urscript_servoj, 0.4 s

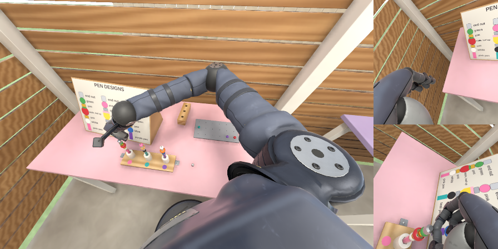R joints 85 24 -96 109 50 -64 63, 505 32 159, 0 0 -100, 85 52 0, 0, tips 17 41 105, 20 50 106, 7 45 63, -10 43 56, -22 42 51. L joints 103 76 -60 115 88 -98 38, 445 354 442, 0 0 -100, -100 0 0, 96, tips 15 12 123, 21 -106 124, 4 -106 125, -13 -107 122, -28 -104 102. Torso joints 718. Base. Head -34 52. Camera 113 -42 623, 51 -35 -79, -56 -83 0
servoj([1.4766, 0.4189, -1.6671, 1.8966, 0.8764, -1.1239, 1.1018]) # right
rq_move(255) # right
set_thumb([0.017, 0.041, 0.105]) # right
set_index([0.020, 0.050, 0.106]) # right
set_middle([0.007, 0.045, 0.063]) # right
set_ring([-0.010, 0.043, 0.056]) # right
set_little([-0.022, 0.042, 0.051]) # right
servoj([1.7967, 1.3270, -1.0544, 2.0150, 1.5284, -1.7103, 0.6606]) # left
rq_move(0) # left
set_thumb([0.015, 0.012, 0.123]) # left
set_index([0.021, -0.106, 0.124]) # left
set_middle([0.004, -0.106, 0.125]) # left
set_ring([-0.013, -0.107, 0.122]) # left
set_little([-0.028, -0.104, 0.102]) # left
set_torso([0.718])
set_base([0.000, 0.000, 0.0000])
set_head([-0.5952, 0.9042])

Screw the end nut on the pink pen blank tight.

servoj([1.4853, 0.4484, -1.6785, 1.8687, 1.0028, -0.9648, 0.8033]) # right
rq_move(210) # right
set_thumb([0.017, 0.024, 0.107]) # right
set_index([0.018, 0.072, 0.109]) # right
set_middle([0.007, 0.042, 0.073]) # right
set_ring([-0.010, 0.041, 0.062]) # right
set_little([-0.021, 0.039, 0.058]) # right
servoj([1.7963, 1.3288, -1.0542, 2.0154, 1.5290, -1.7095, 0.6595]) # left
set_base([0.000, 0.000, -0.0002])
